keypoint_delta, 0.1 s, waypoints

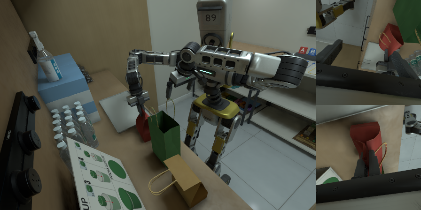R -136 549 709, 10 98 -15, 84 -1 54, 5. L 62 385 640, -18 94 29, -85 0 -53, 110. Base. Camera 1574, -5 57 82, 100 9 0

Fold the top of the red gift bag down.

R500500501503499501496499496 L501500501497499498497502498 B500500500
